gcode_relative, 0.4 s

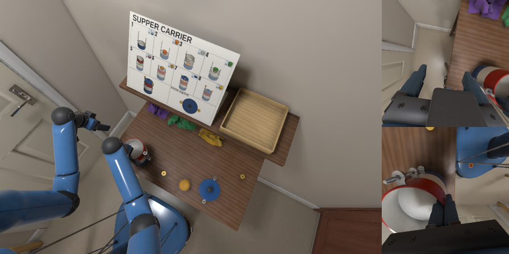R 347 172 128, 0 0 -100, -99 -16 0, 6. L 424 378 193, 33 0 -95, 0 -100 0, 80. Base. Camera 293 -184 1037, 36 17 -92, 47 -88 2

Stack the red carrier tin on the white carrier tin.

T1 G91 G1 X-0.5 Y-0.8 Z-0.8 A0.0 B0.0 C0.0 S22.1
